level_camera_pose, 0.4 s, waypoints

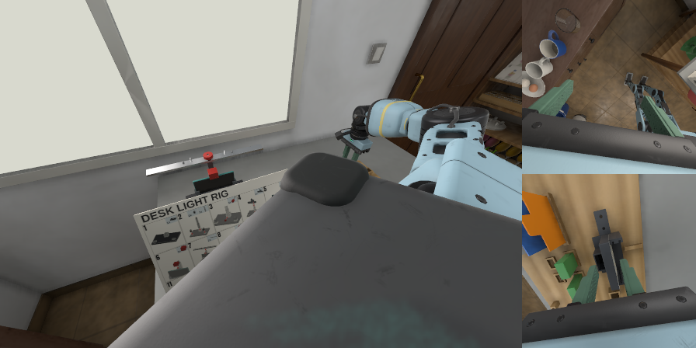R 383 513 639, 0 100 0, -37 0 93, 36. L -560 226 -228, 0 100 0, 66 0 75, 110. Base. Head -49 43. Camera 1441, 0 68 73, 100 0 0
R596628410500600500463500593036 L360556193500600500566500575110 B500500500 E500500

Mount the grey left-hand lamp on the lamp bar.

R596642409500600500463500593036
